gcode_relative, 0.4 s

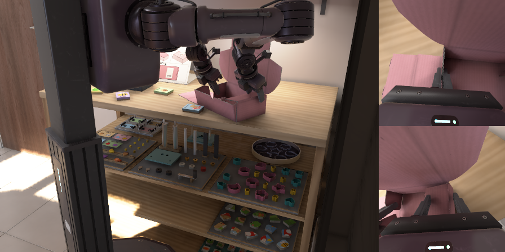R 547 -92 80, 56 22 -80, 4 -97 -24, 56. L 536 115 40, 52 1 -85, 2 -100 0, 2. Base. Camera -397 -963 506, 54 74 -40, 81 -59 0

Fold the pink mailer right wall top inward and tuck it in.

T1 G91 G1 X3.3 Y6.0 Z18.9 A-2.0 B-1.9 C0.2 S54.9
T2 G91 G1 X4.8 Y2.6 Z0.8 A0.1 B-0.6 C0.4 S0.0
M100 (base) -0.4 0.0 0.0
